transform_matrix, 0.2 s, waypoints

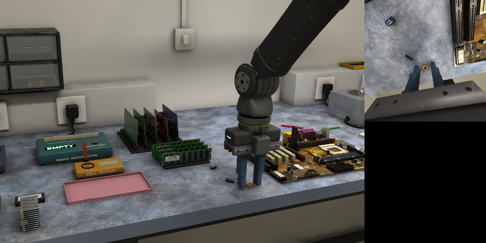R 379 74 14, 0 0 -100, 0 -100 0, 29. Camera -325 509 404, 89 -35 -30, -36 -93 1
matrix: 1.000 -0.001 0.000 0.379 -0.001 -1.000 0.004 0.074 0.000 -0.004 -1.000 0.014; gripper: 0.029

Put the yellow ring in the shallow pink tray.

matrix: 1.000 -0.001 0.007 0.379 -0.001 -1.000 -0.001 0.074 0.007 0.001 -1.000 0.015; gripper: 0.000
